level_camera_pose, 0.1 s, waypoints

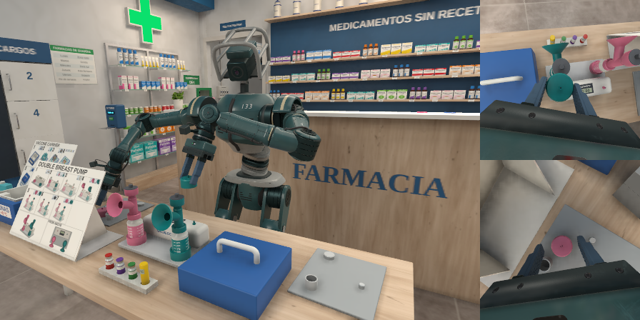R -611 442 1177, -43 89 -12, -26 1 97, 65. L -163 258 854, -34 89 -29, -65 0 76, 50. Base. Camera 522, 0 23 97, 100 2 0
R347610544457589488474501597065 L459565464466589471435500576050 B500500500

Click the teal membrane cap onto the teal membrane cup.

R347610544457589487473501596065 L457566461455581463435500576048
